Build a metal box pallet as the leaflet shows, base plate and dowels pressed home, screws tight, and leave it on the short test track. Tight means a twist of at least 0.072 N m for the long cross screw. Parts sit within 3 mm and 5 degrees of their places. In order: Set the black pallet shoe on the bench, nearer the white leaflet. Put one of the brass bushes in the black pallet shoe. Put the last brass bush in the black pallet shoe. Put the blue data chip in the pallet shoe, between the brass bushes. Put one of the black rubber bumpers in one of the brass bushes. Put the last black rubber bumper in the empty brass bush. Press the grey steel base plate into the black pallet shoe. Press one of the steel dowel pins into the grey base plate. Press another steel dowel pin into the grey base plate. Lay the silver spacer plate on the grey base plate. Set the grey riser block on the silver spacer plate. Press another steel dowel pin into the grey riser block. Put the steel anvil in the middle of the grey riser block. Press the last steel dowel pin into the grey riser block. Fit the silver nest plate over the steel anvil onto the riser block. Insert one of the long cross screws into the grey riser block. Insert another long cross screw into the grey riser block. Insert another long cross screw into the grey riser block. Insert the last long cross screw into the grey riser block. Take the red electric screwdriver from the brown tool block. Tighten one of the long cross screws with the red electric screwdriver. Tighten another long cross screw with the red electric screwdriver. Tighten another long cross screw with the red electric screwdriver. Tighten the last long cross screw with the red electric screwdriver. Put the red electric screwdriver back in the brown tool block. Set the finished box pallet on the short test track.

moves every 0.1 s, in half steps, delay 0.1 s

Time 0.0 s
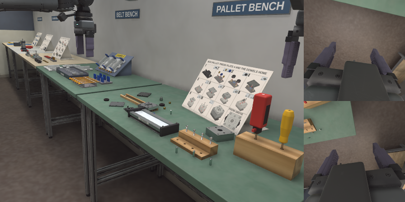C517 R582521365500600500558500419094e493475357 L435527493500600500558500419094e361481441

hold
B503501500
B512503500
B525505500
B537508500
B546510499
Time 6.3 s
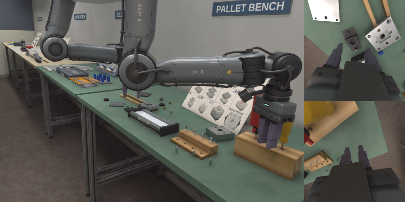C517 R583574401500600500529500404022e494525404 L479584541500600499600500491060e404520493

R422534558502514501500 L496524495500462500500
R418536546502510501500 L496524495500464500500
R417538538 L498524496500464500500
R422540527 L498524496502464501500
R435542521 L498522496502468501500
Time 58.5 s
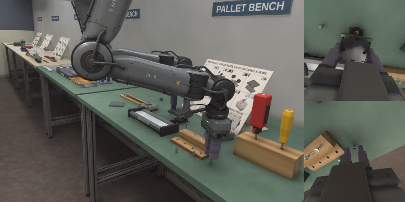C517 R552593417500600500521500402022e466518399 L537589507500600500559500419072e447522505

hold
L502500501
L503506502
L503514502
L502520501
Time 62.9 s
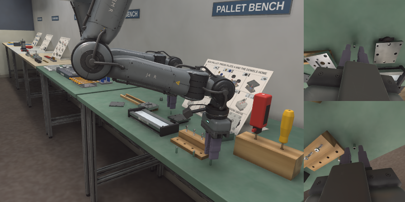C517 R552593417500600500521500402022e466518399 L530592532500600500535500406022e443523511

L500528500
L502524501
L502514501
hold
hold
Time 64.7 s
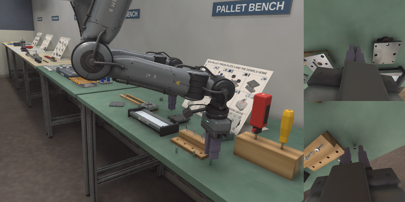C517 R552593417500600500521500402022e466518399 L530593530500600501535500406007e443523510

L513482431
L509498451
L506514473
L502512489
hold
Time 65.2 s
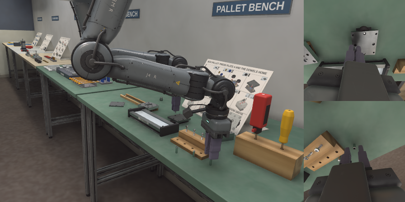C517 R552593417500600500521500402022e466518399 L533590513500600501535501406007e444523507

hold
hold
R500512500
R500522500 L500502500
R502524501 L500508500
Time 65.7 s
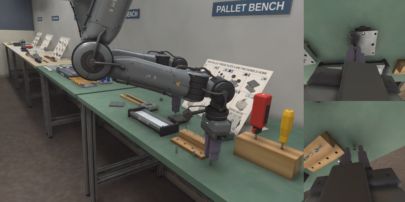C517 R552595417500600500521500402022e466518400 L533590513500600500535500406007e443523507

R503520499500500500478 L500514500
R501512498 L500516500
R500504500 L500516500
hold
hold
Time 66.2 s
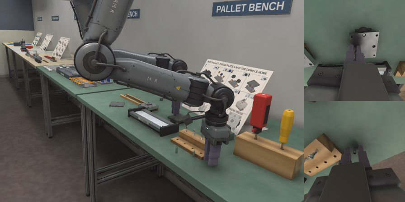C517 R552598417500600500521500402021e467518401 L533593513500600500535500406007e444523507

hold
hold
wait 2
L500510500
L500514500
L500516500
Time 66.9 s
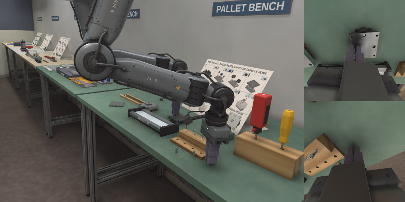C517 R552598417500600500521500402006e467518401 L533593513500600500535500406007e444523507

L500518500
hold
L498512499
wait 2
R501478498 L500506500
R501454498 L500500500500500500511
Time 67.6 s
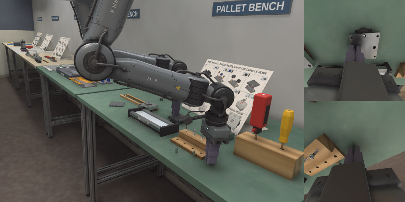C517 R552598417500600500521500402006e467518401 L533594513500600500535500406007e444523507

R498432499
R498418506500498500500
R496430531500490500500
R494450559500480500500
R490478583499474502500
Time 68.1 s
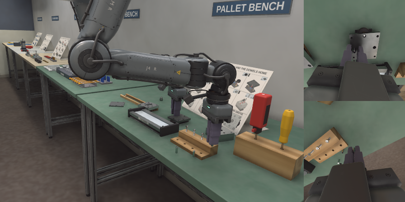C517 R552581420501600500524500403006e465517394 L533594513500600500535500406018e444523507

R488502596499470502500 L500496500
R486510602502468501500 L499478502
R487510605502468501500 L494462506500500500540
R487510605502468501500 L471462521500504500540
R488510603502468501500 L446470536500508500540
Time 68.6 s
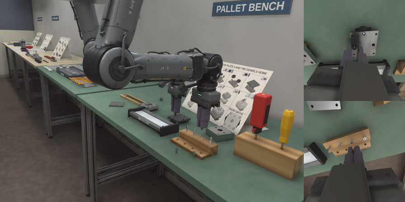C517 R549579445500600499550499413006e480521387 L532590513500600500535500406018e443523507

R484510605502468501500 L426484549499510502540
R485508604501468498500 L417494555499512502540
R488508600503468499500 L417498555500512500540
R488510600502468501500 L417498555500512500532
R485510604502468501500 L416498557500512500500
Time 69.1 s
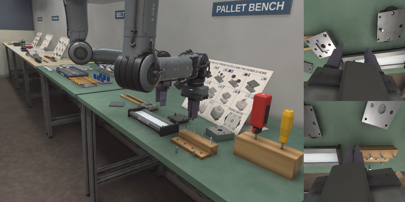C517 R545582474500600500574500433006e495524398 L513585526500600500526500403065e426525504

R486508602500468500500 L416498557502512501500
R488514589500470500500 L414500555502510501500
R491520574502474501500 L417500555500510500500
R493528546502486501500 L418498553500512500500
R498532518 L417498555500512500500
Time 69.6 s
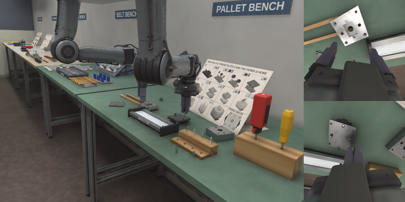C517 R542586500500600500590500457006e505524417 L489585542500600500515500401088e413523495

R499522502 L416498557499512502500
R500506500501500498500 L417498555501512503500
L420500554502510501500
L423506549500510500500
R501500498 L444524537500508500500
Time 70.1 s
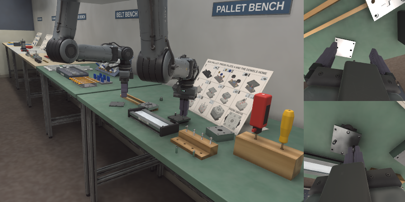C517 R541590502500600500591500459006e506523419 L466584558500600500503500400088e417521484

L466542525502504501500
L483546515
L495540504
L501522498
L501506498
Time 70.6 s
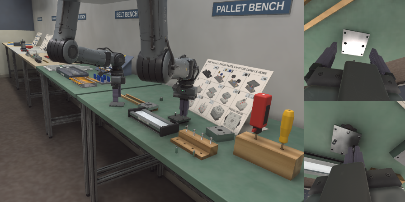C517 R541590502500600500591500459006e506523419 L457594564500600500499500400088e415522488

hold
hold
R501504503 L502512501
R499506504 L502526501
R498508503 L500528500
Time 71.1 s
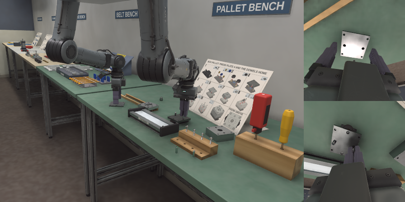C517 R541591502500600500591500459006e506523419 L457596564500600500499500400088e414522489

R499510502 L500522500500500500460
R500512500 L498512499500500500460
R500510500 L500504500500500500460
R500508500 L500500500500500500460
L500500500500500500460
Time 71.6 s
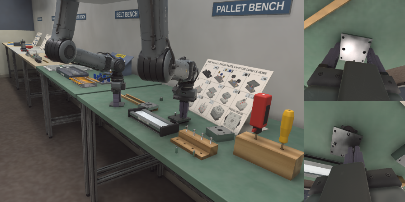C517 R541593502500600500591500459006e506523420 L457601564500600500499500400071e412522491

L500500500500500500490
L500500500500500500490
L500500500500500500490
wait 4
R500510500
R498514499
R498516499
R498518499
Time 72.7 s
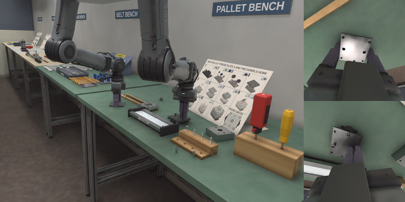C517 R541594503500600500591500459006e506523420 L457601563500600500499500400071e412522491

hold
R498512499
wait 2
R498506499 L499478502
R500502500500500500512 L503456499
R500500500 L514438493500498500500
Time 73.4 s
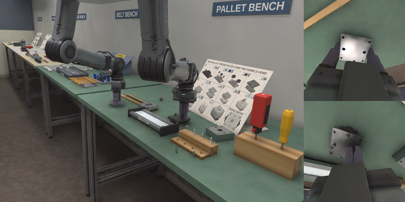C517 R541594503500600500591500459006e506523420 L457597564500600500499500400071e412522490

L531434480500494500500
L554454464500486500500
L575480450500482500500
L583492442500482500500
R500496500 L585494442498480499500
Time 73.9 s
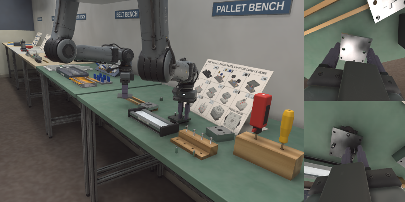C517 R541594503500600500591500459018e506523420 L471586554500600501510501401071e413521486

R501480498 L586496440498480499500
R505464496500502500540 L588494441498482499500
R517462485500510500540 L585494442500482500500
R532472471500522500540 L585494442500480500500
R542486459500530500540 L584496441498480499500
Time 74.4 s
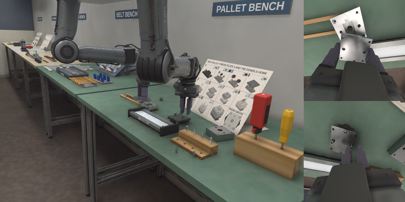C517 R544587500500600500589500454020e506523419 L495584538499600500529501404071e413523497

R547498452500534500540 L586494440499480497500
R551502450500534500540 L585494442501482498500
R553502451500536500538 L584494443500482500500
R553504451500536500500 L585494442498480499500
R554504449500536500500 L584494441498480499500
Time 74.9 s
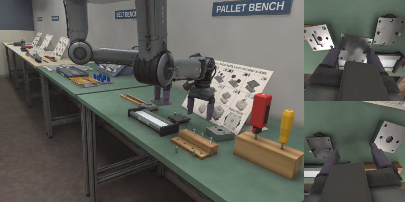C517 R556586488500600500571500430084e505524414 L516583523500600501545501411071e427525506

R552502448500534500500 L579494445500482500500
R550502452498534499500 L571496452500486500500
R547502455498534499500 L550506466498490499500
R541504460500530500500 L525516481498494499500
R525514474500518500500 L507514493
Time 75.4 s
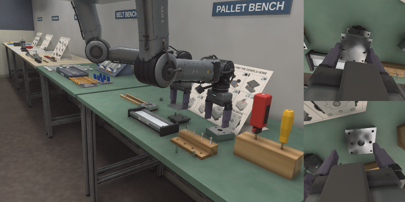C517 R571587473500600500541500409094e505524412 L537583509500600500559500419071e446523506

R513520487500508500500
R505514496500504500500
L500500500
hold
R501500498
hold
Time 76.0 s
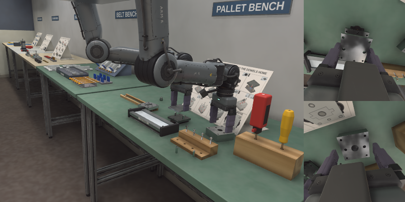C517 R574590471500600500535500406094e506524412 L537585508500600500559500419071e447522505

L501502498
L501508496
L501520496
R500504500 L501530498
R500518500 L502528501
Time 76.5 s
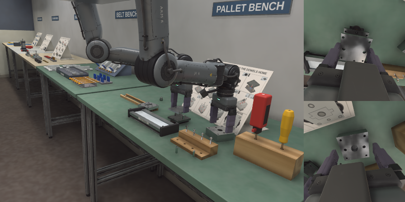C517 R574590470500600500535500406094e506524412 L537587508500600500559500419071e447522505

R500532500 L500522500
R500536500 L500522500
R498532499 L500522500
R498518499 L500514500
hold
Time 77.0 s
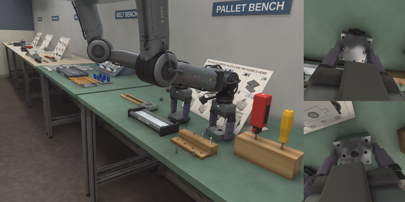C517 R574598470500600500535500406094e506524414 L537594508500600500559500419071e448522505

hold
R500500500500500500460 L500500500500500500513
R500500500500500500460
R500500500500500500460
hold
R500500500500500500460
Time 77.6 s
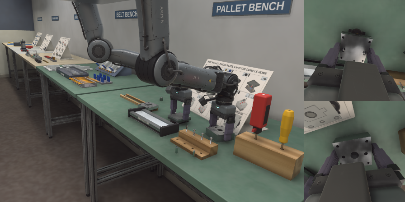C517 R574599470500600500535500406082e506524414 L537595508500600500559500419081e449522505

R500500500500500500490
R500500500500500500490
R500500500500500500490
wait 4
R494486506500498500500 L500482500
R485472514500496500500 L499462504500500500460
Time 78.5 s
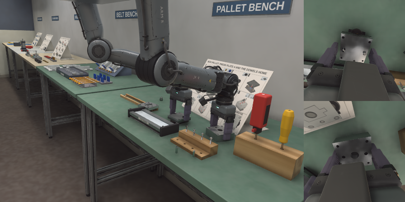C517 R574598470500600500535500406080e506524414 L537595508500600500559500419084e449522505

R469468535500494500500 L495454525500498500460
R452468552500490500500 L490456551500498500460
R442468564500488500500 L484476576500498500460
R439468565500486500500 L480500590500496500464
R439468565500486500500 L481508596500496500500
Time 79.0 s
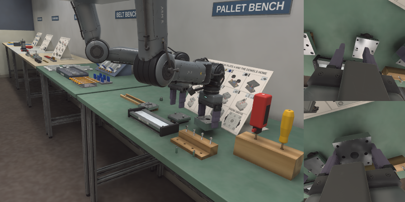C517 R562590483500600500543500410080e505524413 L534585521500600500560500420044e445523507

R438470567500486500500 L481508596502496501500
R436470566502486501500 L480508597502496501500
R439470565502486501500 L480508597500496500500
R442472560500488500500 L481508596500496500500
R450476553500490500500 L483508597501496498500
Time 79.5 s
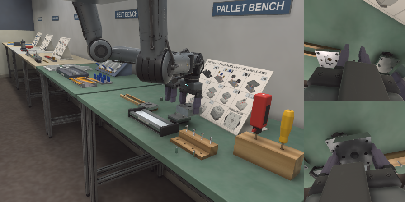C517 R544583500500600500555500416080e506523418 L529588547500600499563500423028e446522512

R465492537500492500500 L481508596501496498500
R479510520 L479508595500496500500
R493510507 L481508596502496501500
L481508596502496501500
L483506590500496500500
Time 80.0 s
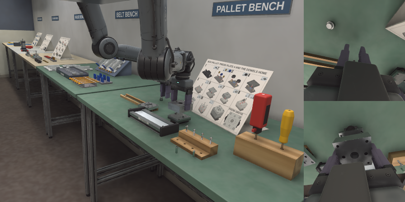C517 R537583507500600500558500419080e506523423 L523590574500600500566500425028e450520522

L485506579
L488504560501498498500
L492502540
L495502521502498501500
hold
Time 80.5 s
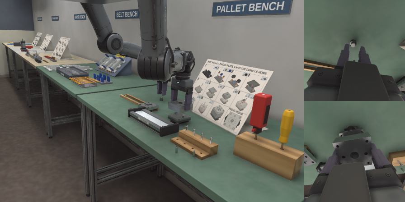C517 R537583507500600500558500419080e506523423 L520591591500600500568500427028e454516532

hold
hold
R501500503500498500500
R499504504
R498514503
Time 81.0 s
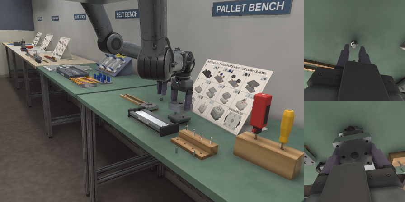C517 R537583508500600500559500419080e506522423 L520591592500600500568500427028e454516533

R499522502
R500522500
R500516500
R500514500
R500516500502500501512
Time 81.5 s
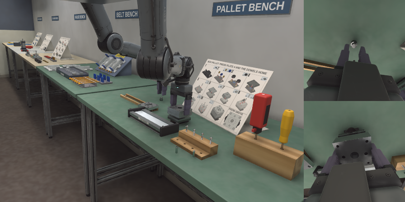C517 R537589508500600500559500419080e505522424 L520591592500600500568500427028e454516533

R501512498 L500500500
hold
hold
hold
hold
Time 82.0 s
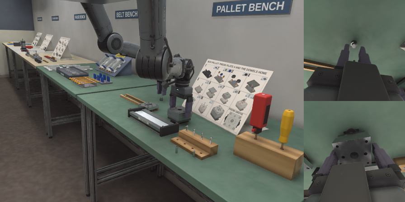C517 R537591508500600500559500419092e504522425 L520591592500600500568500427028e454516533

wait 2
R500476500
R500452500500500500460
R500430490498500499460
R496424473498498499460
R493456439500496500500
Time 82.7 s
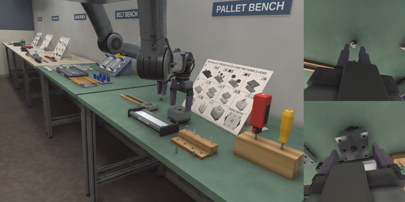C517 R537584508500600500559500419092e506523422 L520591592500600500568500427028e454516533

R486496406499494502460
R485518391499494502460
R486522392500494500500
R485520393498494499500
R485520393498494499500
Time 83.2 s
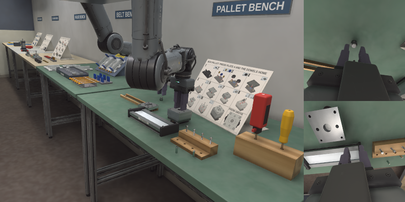C517 R534578483500600501563501423022e498525400 L520591592500600500568500427028e454516532

R485522393499496502500
R485522393499496502500
R485520393500494500500
R486520396500494500500
R487520402500494500500
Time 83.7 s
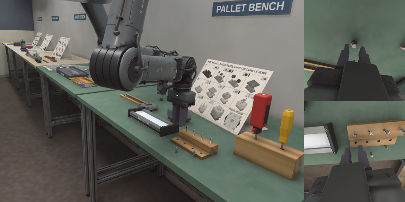C517 R530584453500600500567501426022e482518378 L520591592500600500568500427028e454516533

R488520410498494499500
R492524437
R496526466
R499518487
R499506497
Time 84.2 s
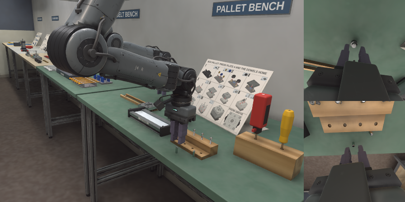C517 R527590433500600500570500428022e465510373 L520591592500600500568500427028e454516533

R500500500500500500500
hold
hold
R498502506
R499508512
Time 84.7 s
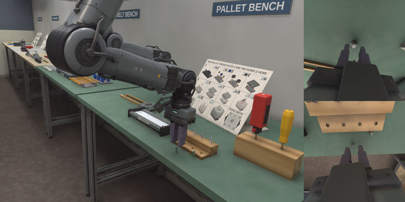C517 R527591433500600500570500428022e464510373 L520591592500600500568500427028e454516533

R500516510
R501522503
R498522499
R500518500
R500510500
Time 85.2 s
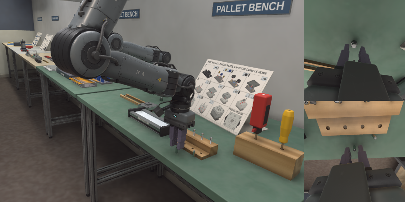C517 R527595434500600500570500428022e466512374 L520591592500600500568500427028e454516533

hold
R500500500
R500500500500500500478
hold
hold
hold
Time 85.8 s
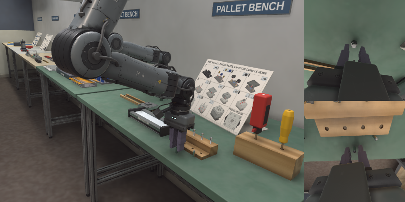C517 R527597434500600500570500428021e467512374 L520591592500600500568500427028e454516533

hold
hold
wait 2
R500478500
R501454506500498500500
R506446531500494500500
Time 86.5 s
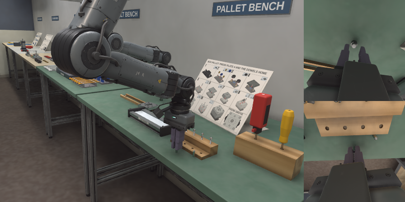C517 R527595434500600500570500428007e466512374 L520591592500600500568500427028e454516533

R512448561500490500500
R521462587500488500500
R524478601500484500500
R520484606500482500500
R520484606502484501500
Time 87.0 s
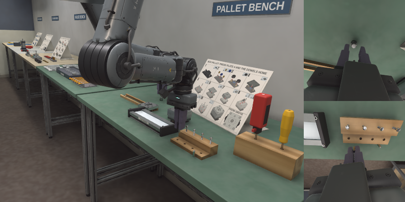C517 R531583452500600500577500436007e482518377 L520591592500600500568500427028e454516532

R520486606502484501500
R522486607500482500500
R523484605500482500500
R521484604502484501500
R518486599502484501500
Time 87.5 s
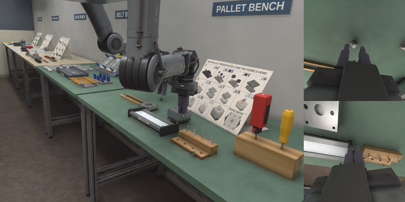C517 R537579482500600500586500450007e498525400 L520591592500600500568500427028e454516532

R517488589500486500500
R513502562500490500500
R507514536
R501514513
R501506503501498498500
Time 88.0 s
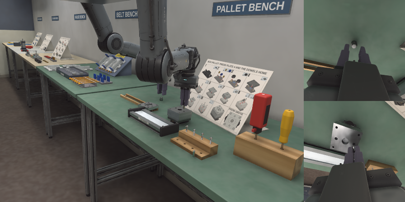C517 R541579502500600499591500459007e505523419 L520591592500600500568500427028e454516533

hold
R501498498500500500500
hold
L500502500
L500512500
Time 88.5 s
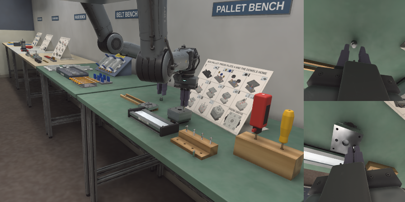C517 R541579502500600500592500460007e505523419 L520591592500600500568500427028e454516533

R500502500 L500524500
R500508500 L500526500
R501514498 L499522502500500500472
R501514498 L499514502
R500512500
